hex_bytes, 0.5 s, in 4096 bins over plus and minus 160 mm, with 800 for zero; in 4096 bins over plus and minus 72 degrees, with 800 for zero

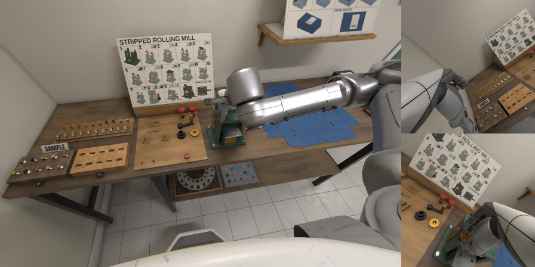R 78 427 424, -1 100 -1, -10 1 100, 16, tips 16 34 134, 26 67 136, 6 65 134, -11 47 60. L -569 156 219, 0 100 0, 16 0 -99, 104, tips 9 10 133, 25 -112 135, 6 -113 135, -11 -113 131. Base. Head -9 51. Camera 602, 0 78 62, 100 0 0

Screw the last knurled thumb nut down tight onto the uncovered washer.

7F27FC80580B7F9200CE87FD73A83081B88F82A7FD85981E80080080080C8067F9800800800000800800800800800800800800800800800800801801802800800
